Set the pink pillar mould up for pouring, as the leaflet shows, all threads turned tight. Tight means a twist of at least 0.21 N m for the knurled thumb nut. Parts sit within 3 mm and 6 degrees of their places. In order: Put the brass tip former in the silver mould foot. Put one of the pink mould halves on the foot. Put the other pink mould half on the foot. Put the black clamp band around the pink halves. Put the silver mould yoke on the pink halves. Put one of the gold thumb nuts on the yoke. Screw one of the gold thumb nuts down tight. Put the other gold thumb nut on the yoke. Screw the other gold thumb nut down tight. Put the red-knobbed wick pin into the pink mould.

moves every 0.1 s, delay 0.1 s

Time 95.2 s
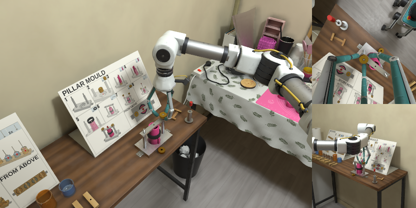C541 R512666428500600500464500407035t500476700i521512699m480512699e600602414

R501498498501428500500
R501498499500429500500
R500498499500429500500
R500499499500429500500
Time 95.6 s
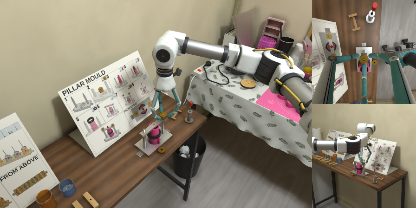C541 R512666428500600500547500412035t500476700i521512699m480512699e600602414

R500499498501428501500
R501499498501429501500
R501498498501429500500e503498500
R501498499500429500500
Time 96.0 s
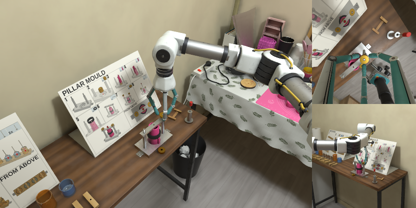C541 R512666428499600500597501476035t500476700i521512699m480512699e600602414

R500498499500428500500
R500498498500428500500
R500498498501429500500
R500498498501429500500
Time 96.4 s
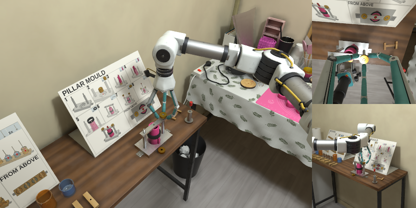C541 R512666428500600500582500558035t500476700i521512699m480512699e600601414

R500499499500429500500
R500499499500429500500e502498500
R501499499500429500500
R501498498500428500500
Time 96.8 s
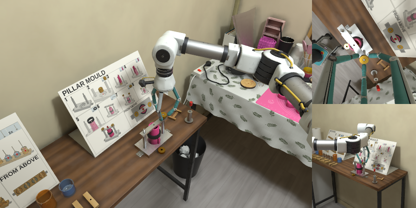C541 R512666428500600500511500599035t500476700i521512699m480512699e600600414

R501498498500428500500
R500498498500429500500
R500498499501433500500
R501499499501452500500
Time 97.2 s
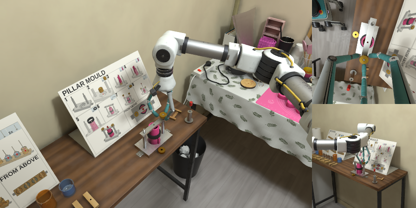C541 R512666428500600500433500574035t500476700i521512699m480512699e600600414

hold
R501499498500492500500
hold
R500498498
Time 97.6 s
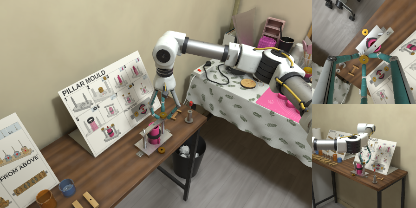C541 R512666428500600500413499549035t500476700i521512699m480512699e600600414

Rt500504500i498499500m501499501
Rt500506500i496498500m503498501
Rt500506500i496498500m504498500
Rt500501500i496498500m505497500
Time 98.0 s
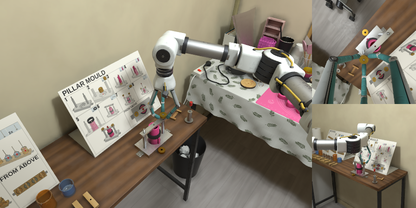C541 R512666428500600500413500549028t500480700i517510699m482511700e600600414

Ri496498500m505497499
Rt500503499i498499499m502498499
Rt500510497i492495497m509495497
Rt500516495i484491494m516491494
R501499499500502500500t500519494i480489492m521488492
R500498499500512500500t500515495i483490493m517489493
R500498499500525500500t500512496i486492495m513491495
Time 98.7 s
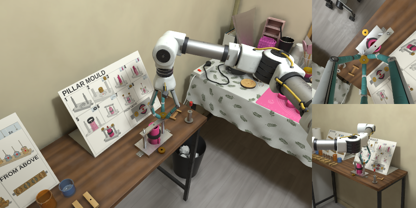C541 R512666428500600500415500552024t500482699i516509699m484510699e600601414

R500498498500543500500
R500498498500558500500i486493495e501499500
R500498498500567500500
R500498499500570500500
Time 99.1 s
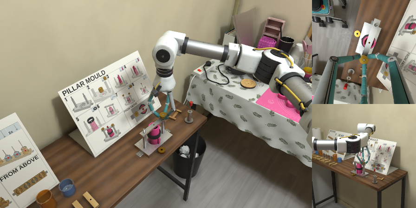C541 R512666428500600500459500591024t500482699i516509699m484510700e600600414

R500498499500571500500i485492494m514489494
R501498499500571501500i486492495m513490495
R501498498500572501500t500513496i484491494m515489494
R501498498500572500500i486492495m515490494
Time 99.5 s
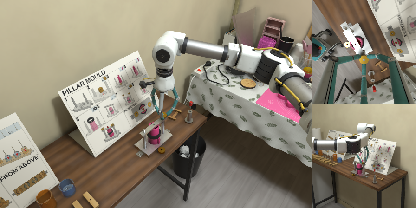C541 R512666428499600500541500591024t500482699i516509699m484510699e600601414

R501498498499572500500t500512497m514491495e500500500
R500498498499571500500
R501498498500571500500m513490495
R501499498500571500500
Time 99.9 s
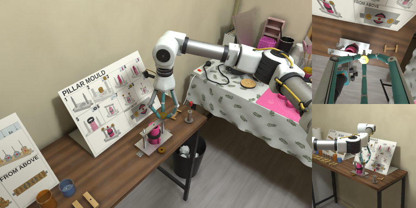C541 R512666428499600500596501529024t500482699i516509699m484510699e600601414

R500498498500572500500
R500498498500572500500i485493495
R500498498500571500500t500513496i483492494m515489494
R500499498500571500500t500515495i481490493m517487493e500499500
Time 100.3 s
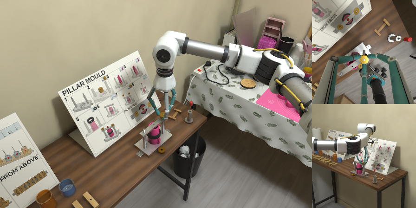C541 R512666429499600500585501447024t500482699i516509699m484510699e600602414

R500498498500571500500t500513496i483491494m515488494
R500498498499572500500t500515495i481490493m516487493
R500498498499572500500t500516495i480489492m519486492
R500498498499572500500t500515495i482490493m517488493
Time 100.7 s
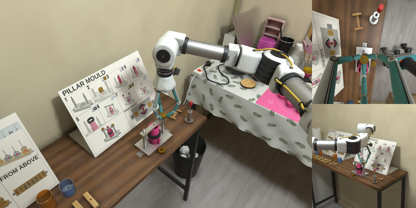C541 R512666429500600500517500401024t500482699i516509699m484510699e600602414

R500498498500571500500t500516495i480489492m519487492
R500498498500571500500
R500498498500571500500i479490492
R500498498500571500500m518487492e500500500
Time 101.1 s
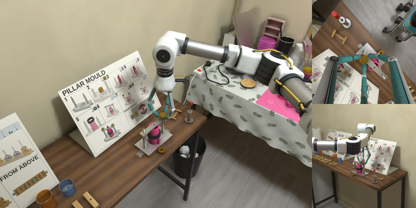C541 R512666428500600500437500422024t500482699i516509699m484510699e600602414

R500498498500572500500
R500498498500568500500
R500498498500548500500
R500498499500525500500
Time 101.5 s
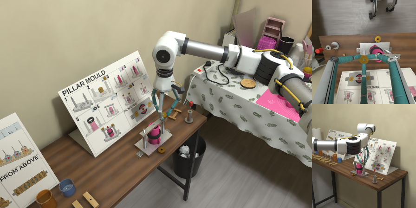C541 R512666428500600500401500489024t500482699i515509699m484509699e600602414

hold
Ri481489492m520488492
hold
Rt500512496i486491494m515491494
Rt500504499i495497499m505497499
Rt500499500i500501500m499500500
Rt500499500i501501500m499501500
Rt500499500i501501500m498501500
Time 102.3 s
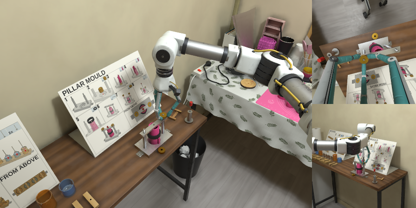C541 R512666428500600500400500496028t500479700i517510699m482510700e600602414

Rt500498500i502501500m498501500
Rt500497500i503502500m497502500
Ri502502500m498501500
hold
Ri501500500
R501499498500498500500
R501499498500488500500
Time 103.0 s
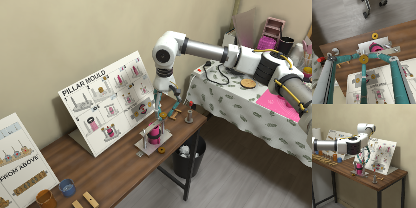C541 R512666428500600500400500495034t500476700i520512699m479511700e600602414

R500499498500475500500m500501500
R500498498500457500500
R500498498500443500500
R501498499500433500500
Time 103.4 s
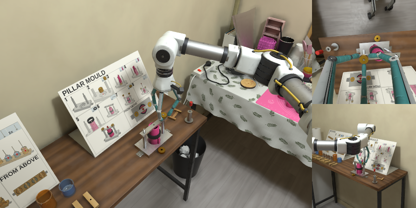C541 R512666428500600500407500463035t500476700i521512699m479512700e600603414

R501499499501430501500
R501499499501429501500e503498500
R500499498501429500500
R500498498501428500500
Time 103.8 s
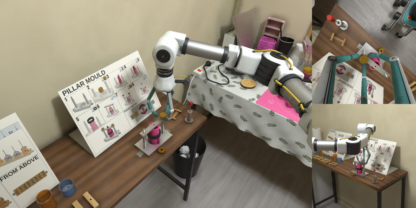C541 R512666428499600500464500407035t500476700i521512699m479512700e600602414

R500498498501428500500
R500498499500429500500
R501498499500429500500
R500498498500429500500
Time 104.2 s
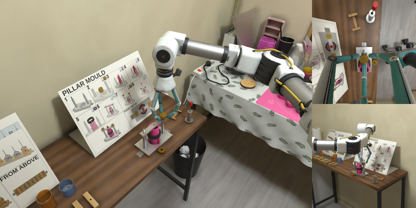C541 R512666428500600500547500412035t500476700i521512699m479512700e600602414

R500499498501428500500e501498500
R501498498501429500500
R501498499501429501500
R501499499500429500500
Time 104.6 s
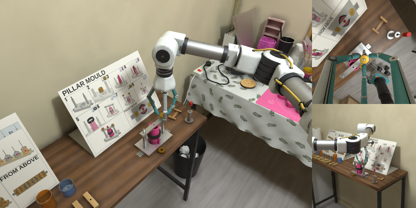C541 R512666428500600500597500476035t500476700i521512699m479512700e600601414

R501499499500428500500
R500499498500428500500
R500498498500429500500
R500498498501429500500
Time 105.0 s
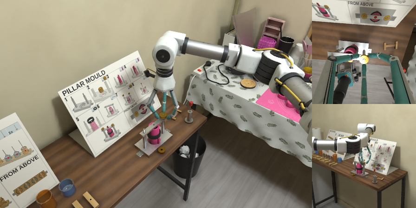C541 R512666428500600500582500558035t500476700i521512699m479512700e600601414

R501498499501429500500e500496501
R501499498500429501500
R501498499500429500500
R501498499500429500500
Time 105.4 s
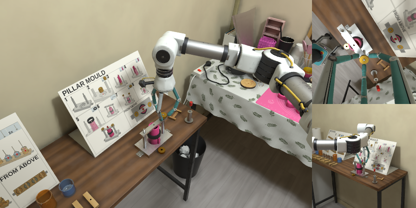C541 R512666428499600500511500599035t500476700i521512699m479512700e601600414

R500498498501428500500
R500499498500428500500
R500499498500432500500
R501499499500452500500
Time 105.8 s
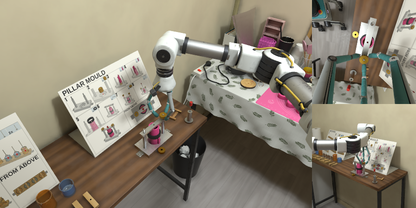C541 R512666428499600500433500574035t500476700i521512699m479512700e600601414

hold
hold
hold
hold
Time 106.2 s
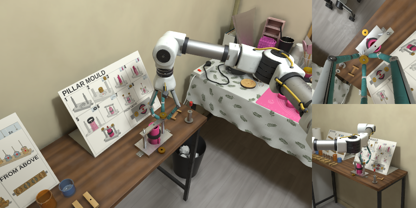C541 R512666428499600500413500549035t500476700i521512699m479512700e600601414

Rt500503500i498499500m503498500
Rt500506500i496498500m505497500
Ri496498500
Rt500506500i496498500m505497500
Rt500500499i496497500m500499500
Rt500507498i493496498m508495497
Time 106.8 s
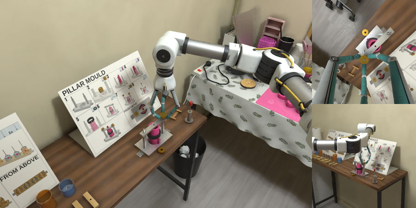C541 R512666428499600500413500550025t500481700i516509700m483510700e600601414

Rt500513496i486492495m515491494
Rt500513496m516491494
R500498498500502500500
R500498498500511500500i486493495m514491495
R500498498500525500500
R500498498500543500500m514490495
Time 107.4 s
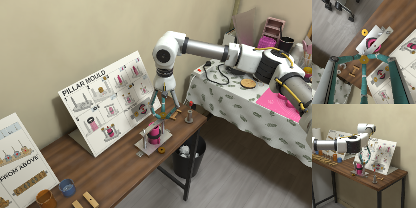C541 R512666428500600500419500559024t500482699i516509700m484510700e600601414

R500498498500558500500e499497500
R500498499500567500500
R500498499500570500500
R500498499500571500500t500512496i486492494m516490494
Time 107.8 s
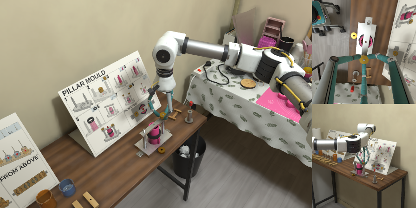C541 R512666428500600500479500598024t500482699i516509700m484510700e600600414

R500498499500571500500i487492495m515490495
R500498498500572500500t500513496i485491494m517489494
R501498498500572500500t500512496i486492494m516490494
R501498498500572500500t500511497i487493495m514490495
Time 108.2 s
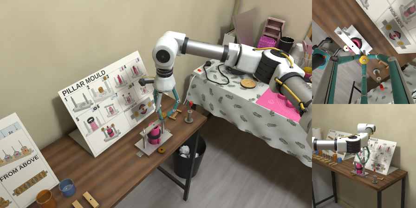C541 R512666428500600500560500580024t500482699i516509699m484510700e600601414

R501498498500571500500
R501498498500571500500t500513496i484491494m516489493
R500498498500571500500t500512496i485492494m515489494
R500498498500572500500t500511497i485493495m513490495e499498500
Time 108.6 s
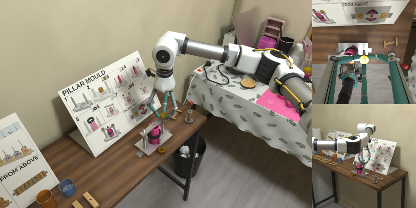C541 R512666428500600500600500509024t500482699i517509699m485510699e600602414

R500498498500572500500
R501498498500572500500t500512496i484492494m514489494
R501498498500571500500
R501498498500571500500t500511497i485493495m513490495
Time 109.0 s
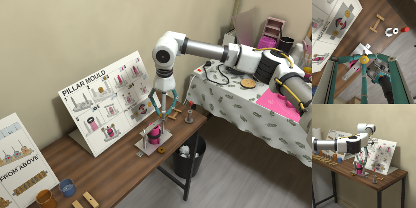C541 R512666428500600500572500431024t500482699i516509699m484510699e600601414

R500498498500571500500
R500498498500571500500t500513496i484492494m515489494
R500498498500572500500i485493494m514490494
R500498498500572500500t500512497i486493495m513491495
